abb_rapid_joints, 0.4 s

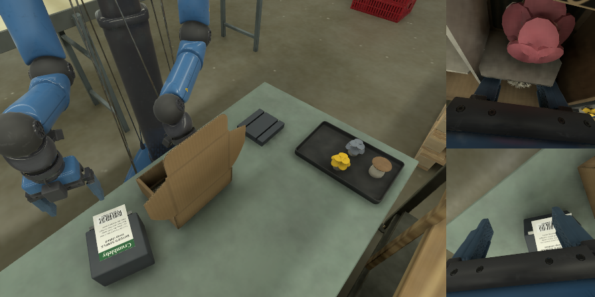R joints 3 13 99 0 -111 -3, 504 -236 941, 0 0 -100, 0 100 0, 94. L joints -31 2 90 -29 -73 59, 510 79 855, 51 23 -83, -41 91 0, 53. Torso joints 765. Base. Camera 907 -26 1476, -60 23 -77, 38 93 -2
T_ROB_R: MoveAbsJ [2.8,12.6,98.8,0.0,-111.4,-2.8], vmax, fine, tool0;
T_ROB_R: g_MoveTo 94.0;
T_ROB_L: MoveAbsJ [-30.6,1.9,89.7,-28.6,-72.6,58.8], vmax, fine, tool0;
T_ROB_L: g_MoveTo 53.4;
Set_torso [765.2];
Set_base [0.0,0.0,0.0];

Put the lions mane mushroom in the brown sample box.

T_ROB_L: g_MoveTo 60.4;
Set_base [-0.1,0.0,0.0];
